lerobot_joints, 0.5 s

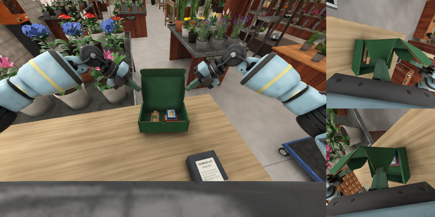R joints 97 38 -66 85 -78 71 -132, 583 -123 211, 8 64 -77, -10 -76 -64, 0. L joints 103 41 -77 87 -73 65 -131, 580 122 211, 10 -63 -77, 11 -76 64, 0. Torso joints 440. Base. Head 0 50. Camera 171 0 548, 64 0 -77, 0 -100 0
{"right_j1.pos": 96.9, "right_j2.pos": 38.4, "right_j3.pos": -66.3, "right_j4.pos": 84.9, "right_j5.pos": -77.9, "right_j6.pos": 71.4, "right_j7.pos": -131.8, "right_grip.pos": 0, "left_j1.pos": 103.5, "left_j2.pos": 40.9, "left_j3.pos": -76.8, "left_j4.pos": 87.1, "left_j5.pos": -73.0, "left_j6.pos": 64.8, "left_j7.pos": -130.6, "left_grip.pos": 0, "t1.pos": 440.4, "forward.pos": 0.0, "left.pos": 0.0, "turn_left.pos": 0.0, "pan.pos": 0.1, "tilt.pos": 49.9}

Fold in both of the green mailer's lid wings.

{"right_j1.pos": 95.1, "right_j2.pos": 42.2, "right_j3.pos": -66.2, "right_j4.pos": 93.2, "right_j5.pos": -79.2, "right_j6.pos": 69.5, "right_j7.pos": -127.4, "right_grip.pos": 0, "left_j1.pos": 102.3, "left_j2.pos": 44.8, "left_j3.pos": -77.0, "left_j4.pos": 95.5, "left_j5.pos": -74.9, "left_j6.pos": 62.6, "left_j7.pos": -126.1, "left_grip.pos": 0, "t1.pos": 440.4, "forward.pos": 0.0, "left.pos": 0.0, "turn_left.pos": 0.0, "pan.pos": 0.1, "tilt.pos": 49.9}
